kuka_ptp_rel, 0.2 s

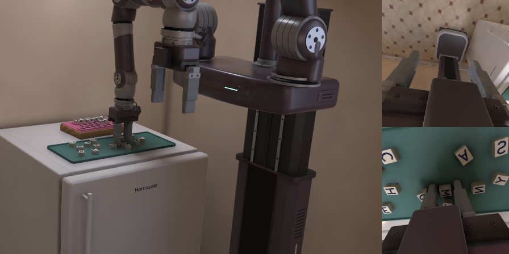R joints 84 63 21 105 0 -10 2, 94 -484 23, 0 -1 -100, -100 -8 0, 32. L joints -9 15 13 115 0 36 9, 391 134 321, 0 0 -100, 0 -100 0, 94. Torso joints 892. Base. Camera 1075 960 554, -65 -72 -26, -76 65 8

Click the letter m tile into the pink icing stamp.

R: PTP_REL {A1 -0.03, A2 0.02, A3 -0.01, A4 -0.03, A5 0.05, A6 0.07, A7 -0.03}
